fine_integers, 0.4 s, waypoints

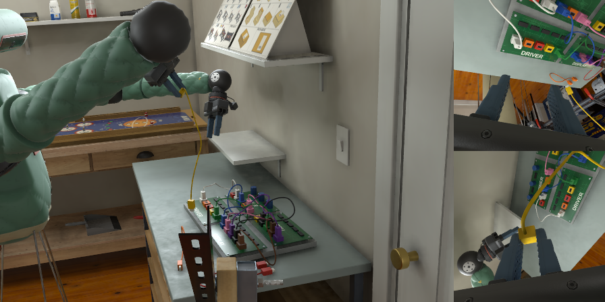R 599 5 489, 56 25 -79, -68 -40 -61, 19. L 767 243 275, -30 -39 -87, 22 -92 33, 50. Base. Camera 262 -1561 745, 28 92 -28, 95 -31 -5
59939,471,48887,-22050,12968,-5120,1884,76707,24321,27469,27135,2223,-4842,4985,0,0,0

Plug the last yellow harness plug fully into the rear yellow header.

63048,2976,57137,-22826,11924,-6920,39,76655,21425,27616,26914,3998,-5834,4985,-4,-5,-3
